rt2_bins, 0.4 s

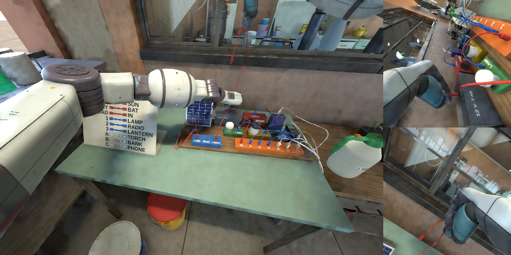R 947 -110 523, 30 -1 -95, 95 1 30, 0, tips 24 48 134, 28 64 136, 9 56 80. L 936 -111 153, 68 -2 -73, -16 97 -18, 0, tips 21 -46 153, 25 -68 154, 9 -56 78. Base. Camera 229 12 585, 75 10 -66, 14 -99 0

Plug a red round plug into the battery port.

0 128 128 128 128 128 128 255 128 128 128 128 128 128 128 128 128 128 129 121 121 131 128 255 128 126 128 128 129 128 128 128 128 128 128 128
